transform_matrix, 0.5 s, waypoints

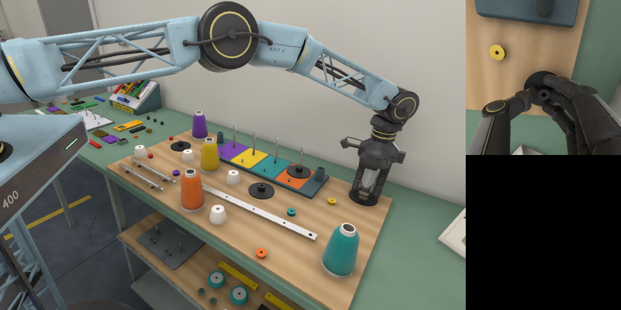R 965 224 38, 1 0 -100, 59 81 0, 19, tips 0 -22 175, 30 8 177, 0 21 178, -30 9 177. Base. Camera 531 -416 526, 3 87 -49, 100 -3 2
matrix: -0.805 0.593 0.006 0.965 0.593 0.805 -0.003 0.224 -0.007 0.001 -1.000 0.038; gripper: 0.019; thumb: 0.000 -0.022 0.175; index: 0.030 0.008 0.177; middle: 0.000 0.021 0.178; ring: -0.030 0.009 0.177
base: 0.000 0.000 0.000

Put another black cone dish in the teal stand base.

matrix: -0.805 0.593 0.006 0.963 0.593 0.805 -0.003 0.225 -0.007 0.001 -1.000 0.066; gripper: 0.004; thumb: 0.000 -0.016 0.173; index: 0.030 0.007 0.177; middle: 0.000 0.015 0.176; ring: -0.030 0.007 0.177
